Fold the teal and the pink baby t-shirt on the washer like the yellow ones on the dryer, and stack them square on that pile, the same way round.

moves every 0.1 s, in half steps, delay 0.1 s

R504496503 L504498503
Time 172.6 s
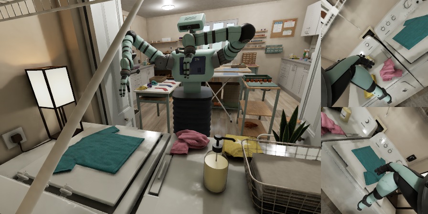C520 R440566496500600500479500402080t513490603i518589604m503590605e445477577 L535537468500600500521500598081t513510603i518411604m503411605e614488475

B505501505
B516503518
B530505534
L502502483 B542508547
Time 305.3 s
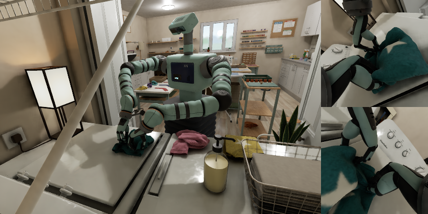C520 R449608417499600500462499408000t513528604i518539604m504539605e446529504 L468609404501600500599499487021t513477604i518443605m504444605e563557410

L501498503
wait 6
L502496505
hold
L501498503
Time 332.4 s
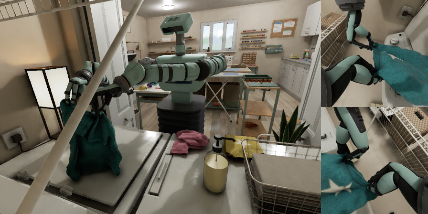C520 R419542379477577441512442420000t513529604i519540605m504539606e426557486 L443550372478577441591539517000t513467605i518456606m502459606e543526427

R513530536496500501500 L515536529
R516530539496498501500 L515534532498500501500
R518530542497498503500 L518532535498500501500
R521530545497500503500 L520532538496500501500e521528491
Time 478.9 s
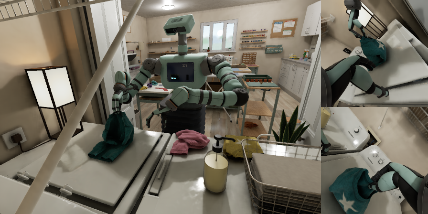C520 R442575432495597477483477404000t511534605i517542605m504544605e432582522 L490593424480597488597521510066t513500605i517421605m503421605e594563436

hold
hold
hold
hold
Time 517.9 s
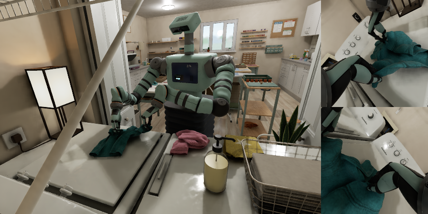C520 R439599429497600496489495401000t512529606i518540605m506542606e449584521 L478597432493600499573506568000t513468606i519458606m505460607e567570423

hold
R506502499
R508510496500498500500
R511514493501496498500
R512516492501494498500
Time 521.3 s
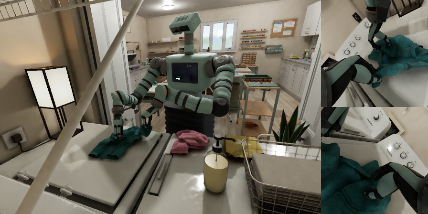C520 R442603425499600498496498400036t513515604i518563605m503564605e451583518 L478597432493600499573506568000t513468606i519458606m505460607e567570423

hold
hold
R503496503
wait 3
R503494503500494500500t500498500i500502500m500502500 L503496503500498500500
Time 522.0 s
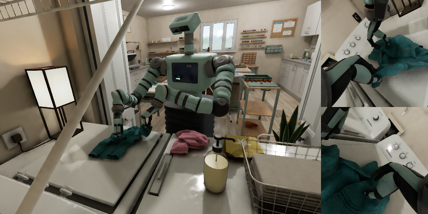C520 R442602426499600498496498400036t513515604i518563605m503564605e450583518 L478597432493600499573506568000t513468606i519458606m505460607e567570423

R505490504500488500500 L506498502
R505486507500484500500 L507498503500496500500
R507486508500482500500 L509498505
R509486508500480500500 L512498504500496500500
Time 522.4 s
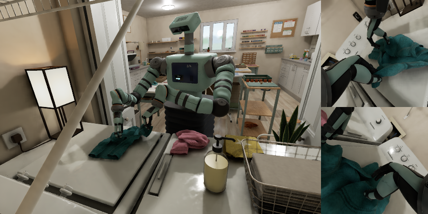C520 R443601426499600498503498400039t513514604i518565605m503565605e449582518 L479597432493600498572506569000t513468606i519458606m505460607e567571423

R509484508502478501500 L512498504500496500500
R508484509502476501500 L512498504500494500500
R510488510501474498500 L512498504500494500500
R512490510501472498500 L512496504500494500500
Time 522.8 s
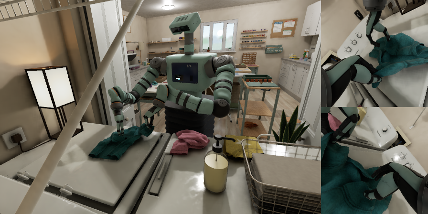C520 R444598428499600499520499402039t513513604i518565605m503566605e447580518 L481597433493600498570506572000t513468606i519458606m505460607e568572424

R512490510503470500500 L512498504500494500500
R512494510505470504500 L513498506500494500500
R514496509506470505500e500490484 L515498504500494500500
R517496508506470505500 L515498504500494500500
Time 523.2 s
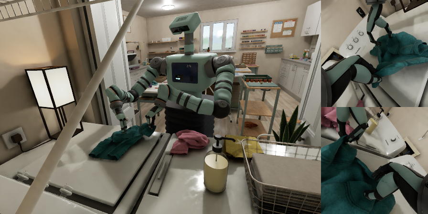C520 R447597430499600501541501409039t513513604i518565605m503566605e445578517 L483597433493600498566506575000t513468606i519458606m505460607e569573424

R517498508508470506500 L515498504500494500500
R515500510508470506500 L513498506500494500500
R515498510508470506500 L513498506500494500500
R515500510508472506500 L513498506500494500500
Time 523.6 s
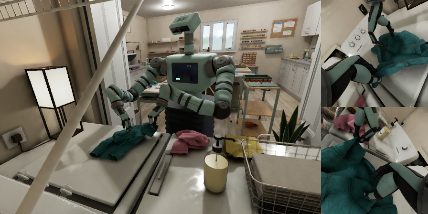C520 R450598432493600505561508421039t513513604i518565605m503566605e445575514 L486598434493600498563506578000t513468606i519458606m505460607e570575425

R517500508508474506500 L512498504500494500500
R515502507506476505500 L512498504500494500500
R513504506506478505500 L512498504500494500500
R513502506506480505500 L510498503
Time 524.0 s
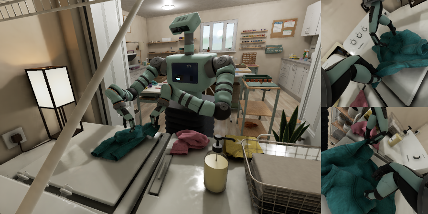C520 R452599433487599509575515436039t513513604i518565605m503566605e445573511 L488598435493600498559506580000t513468606i519458606m505460607e571577426

R513502506505482504500 L507498503500496500500
R512504504503484503500 L507498503500496500500
R509504505503486503500 L507496503
R506500505 L505496504500498500500
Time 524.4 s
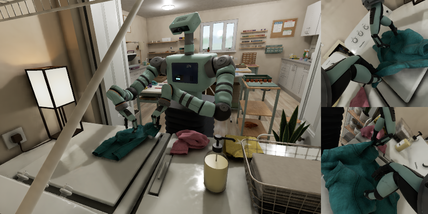C520 R454600434483598510583520448039t513513604i518565605m503566605e445571509 L490598435493600498557506582000t513468606i519458606m505460607e571578427

hold
hold
hold
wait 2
L500498503
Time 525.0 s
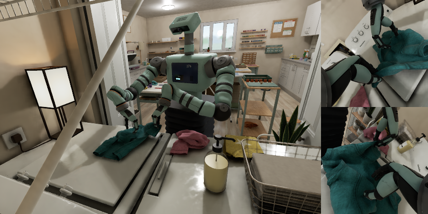C520 R455600435482598510584521450039t513513604i518565605m503566605e445571509 L490598436494600498556505583000t513468606i519458606m505460607e571578427

hold
hold
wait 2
R509500502500498503500
R517504504
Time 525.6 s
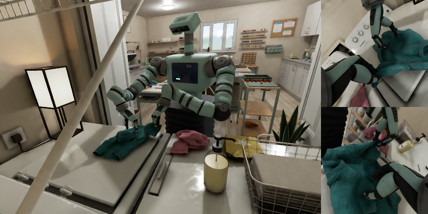C520 R455600435482598510584521450039t513513604i518565605m503566605e445571509 L490598436494600498556505583000t513468606i519458606m505460607e571578427

R522510505502500504500
R520516504
R513522503503500503500
R506524502e517514498
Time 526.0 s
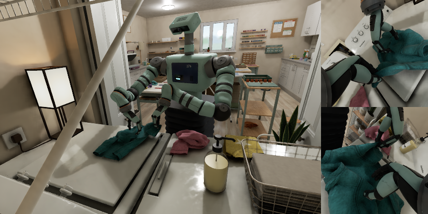C520 R459603435480597511584523451039t513513604i518565605m503566605e447573509 L490598436494600498556505583000t513468606i519458606m505460607e571578427

R502524501
R502520501
R503512503
hold
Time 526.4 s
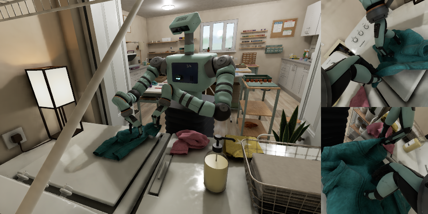C520 R459609435479597512584524451039t513513604i518565605m503566605e450576509 L490598436494600498556505583000t513468606i519458606m505460607e571578427

hold
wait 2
R500498503
hold
hold
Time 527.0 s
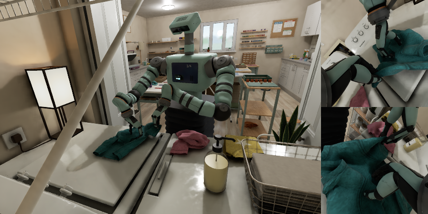C520 R459610435479597512584524451039t513513604i518565605m503566605e450576510 L490598436494600498556505583000t513468606i519458606m505460607e571578427

hold
R502498501
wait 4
R497496503
R493496505
R491498505
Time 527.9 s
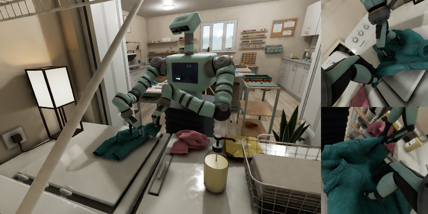C520 R459610435479597512584524451039t513513604i518565605m503566605e450576510 L490598436494600498556505583000t513468606i519458606m505460607e571578427

R491498505
R491496505
R491496505
R491498505
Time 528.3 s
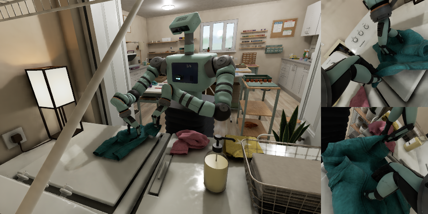C520 R456610436479597512584524451039t513513604i518565605m503566605e449576510 L490598436494600498556505583000t513468606i519458606m505460607e571578427

R493498505
R493496505
R491496505
R491496505
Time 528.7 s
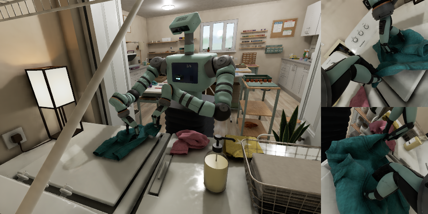C520 R454610437479597512584524451039t513513604i518565605m503566605e448576511 L490598436494600498556505583000t513468606i519458606m505460607e571578427

R493496505
hold
R499496502
hold
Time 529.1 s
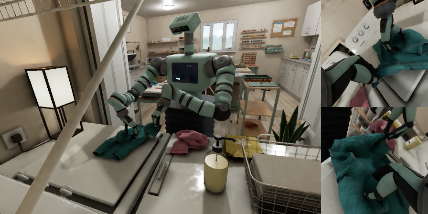C520 R452610438479597512584524451039t513513604i518565605m503566605e447575512 L490598436494600498556505583000t513468606i519458606m505460607e571578427

hold
Rt500501500i500499500m500499500
R499498504t500506500i500495500m500495500
R496498505
R496496505t500505500i500495500m500495500
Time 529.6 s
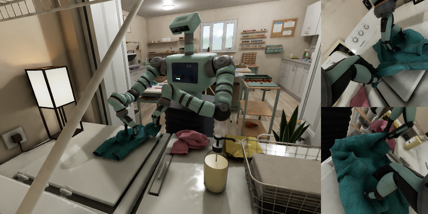C520 R452610438479597512584524451034t513516605i518562605m503563605e447575512 L490598436494600498556505583000t513468606i519458606m505460607e571578427

R496496505t500504500i500495500m500495500
R496496505t500504500i500495500m500495500
R495496503t500504500i500495500m500495500
R493496505t500504500i500494500m500495500
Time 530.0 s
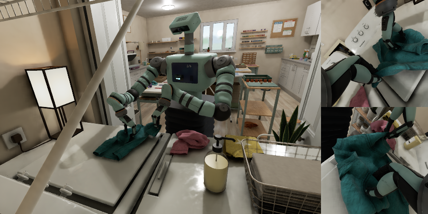C520 R451610438479597512584524451023t513521605i518556605m503557605e446575512 L490598436494600498556505583000t513468606i519458606m505460607e571578427

R495496506t500504500i500494500m500495500
R496496505t500504500i500494500m500494500
R496498505t500505500i500494500m500494500
R496498505t500505500i500494500m500494500
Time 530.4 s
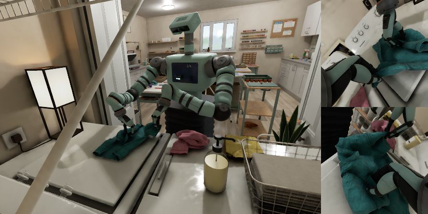C520 R449610439479597512584524451011t513526605i518550606m503550606e446575513 L490598436494600498556505583000t513468606i519458606m505460607e571578427

R495496503t500505500i500494500m500494500
R495496503t500505500i500493499m500494500
R496496505t499505500i500493498m500494500
Rt500506499m500494499
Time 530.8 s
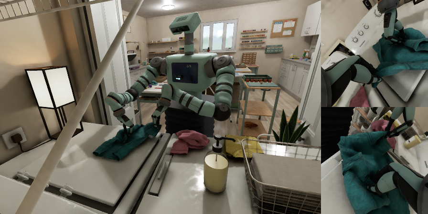C520 R448610440479597512584524451001t513530605i518544606m503543606e445575513 L490598436494600498556505583000t513468606i519458606m505460607e571578427

R500496503t500508499m500495499
Rt501512496i498493497m500496497
Rt502520492i498487495m501494496
Rt503527488i497482492m501491495
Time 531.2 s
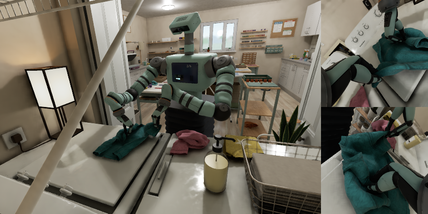C520 R447609440479597512584524451000t512531605i518543606m503541606e445575514 L490598436494600498556505583000t513468606i519458606m505460607e571578427

hold
Rm500491495
hold
hold
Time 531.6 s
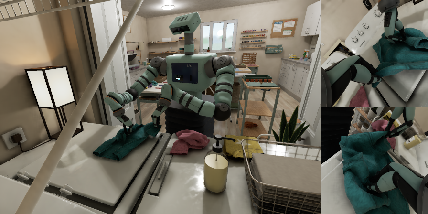C520 R447609440479597512584524451000t514531606i518541605m507541606e445575514 L490598436494600498556505583000t513468606i519458606m505460607e571578427

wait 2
R499490504497506497500
R495484506495512496500 L503496500
R494480508494516495500 L504494501500498500500
R492478509492518494500 L504494501498498499500
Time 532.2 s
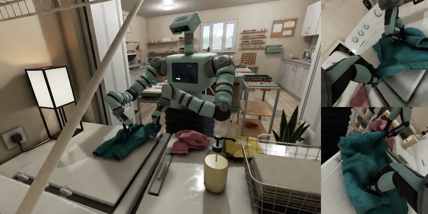C520 R447608440481597511582522447000t514531606i518541605m507541606e444575515 L490598435494600498556505583000t513468606i519458606m505460607e571578427

R491476511493520492500 L504496498498498499500
R491474511492520491500 L504496498498498499500
R487474513492522491500 L506496499498496499500
R486476514492526491500 L506494499498496499500
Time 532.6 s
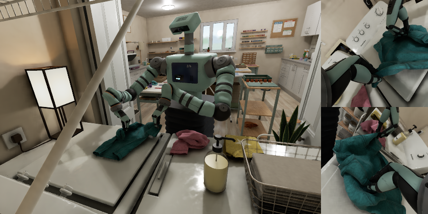C520 R445603442488599508574514435000t514531606i518541605m507541606e442576521 L490598435495600497555506583000t513468606i519458606m505460607e571578428

R486478517490528490500e499516530 L506494499496498499500
R485478519489528488500 L506496499496498499500
R482482519489530491500 L507498501498496499500
R481486521491532495500 L507498501498496499500
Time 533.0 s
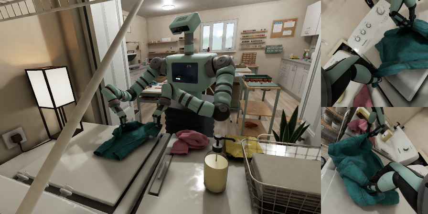C520 R441599445497600502560504420000t513531606i518541605m507541606e441579528 L491597435496600494553507584000t513468606i519458606m505460607e571579428

R480488525493532499500 L508496499497496500500
R479490526493532502500 L508496499499496502500
R477490528493534502500 L507496501499494502500
R476490530493534502500e509518536 L507496501499494502500
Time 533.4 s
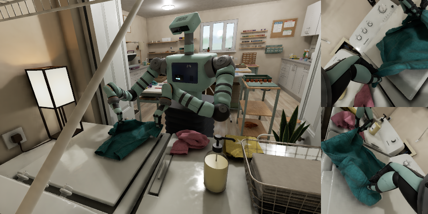C520 R436597450498600496539497408000t513531606i518541605m507541606e441582537 L492597434496600494550508586000t513468606i519458606m505460607e571580429

R476492530494532501500 L507498501499496502500
R477494528494532501500 L508498499496496502500
R478496524493532502500 L508498499496496502500e504498498
R480498522493530502500 L507498501499496502500
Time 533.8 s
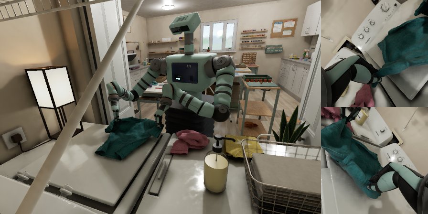C520 R430596456496600492515493401000t513531606i518541605m507541606e442585545 L493597434495600492547510588000t513468606i519458606m505460607e571581430

R481500521494528501500 L507498501499496502500
R485502519494526501500 L508500499499496502500
R486504517494524501500 L507502501499496502500
R486506514494524501500 L507502501499496502500
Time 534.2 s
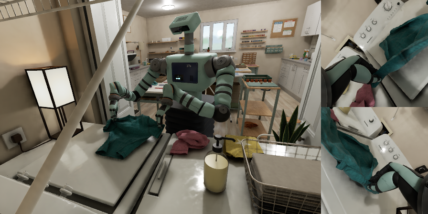C520 R426596460494599488493488401000t513531606i518541605m507541606e445588551 L495598434494599490544511589000t513468606i519458606m505460607e572582430

R488506511496522499500e522518508 L507502501499496502500
R491506511496518499500e522518505 L507502501499498502500
R492506509496516502500 L507502501499498502500
R494506508497514500500 L507502501499498502500
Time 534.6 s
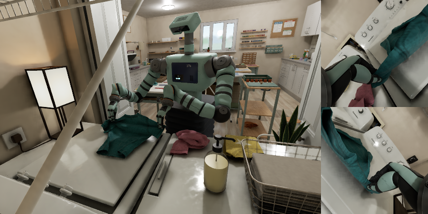C520 R422598463493599486477484404000t513531606i518541605m507541606e450592553 L495599434493599489542513590000t513468606i519458606m505460607e573583431

R498500506
R500498503
hold
hold
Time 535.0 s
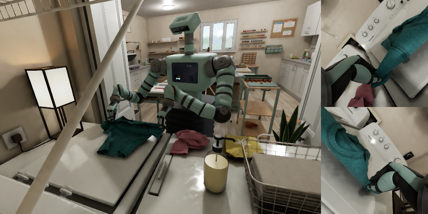C520 R421599464492598485471483406000t513531606i518541605m507541606e452593554 L496599434493599489541513590000t513468606i519458606m505460607e574583431

hold
hold
hold
L504496498
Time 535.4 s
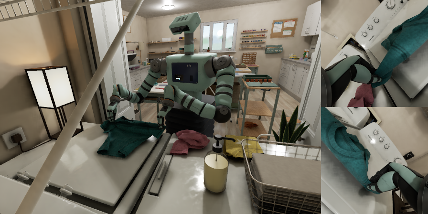C520 R421599464492598485471483406000t513531606i518541605m507541606e451593554 L496599434493599489541513590000t513468606i519458606m505460607e574583431

hold
hold
hold
R503496505496500502500 L505498507496500502500
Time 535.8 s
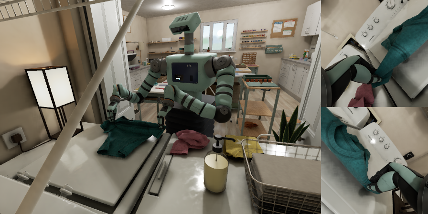C520 R421599464492598485471483406000t513531606i518541605m507541606e451593554 L496599433493599489541513590000t513468606i519458606m505460607e574583431

R505496509492500504500 L506498512492502504500
R507498513490500502500 L507498516488502506500
R507498513489500501500 L509496518488502506500
R507498513487500503500 L506498518488504506500
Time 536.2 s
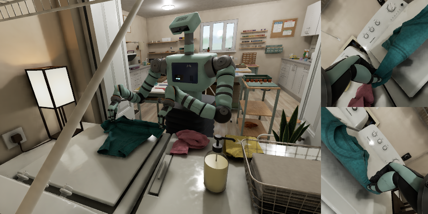C520 R422599465490598480471478407000t513531606i518541605m507541606e454595557 L497599435490598483542519589000t513468606i519458606m505460607e574584432

R507498513485500503500 L506500518487504507500
R507498513485500503500 L509500518485504509500
R507500516485500503500 L509500518482506509500m499510494e505494491
R506500515482500503500 L507500516482506509500e503492490
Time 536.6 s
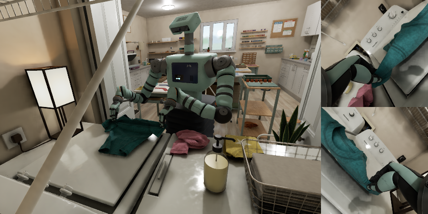C520 R423600468489595470472468410000t513531606i518541605m507541606e459597563 L497599439485595474543531585000t513468606i519458605m505460607e576585432

R506500512482500503500 L507500516482504509500e502494494
R507502511482500503500 L507502516482504509500t503471487e501496496
R507506508482500506500 L507506513482506509500
R505510507482500506500 L506512512484504507500
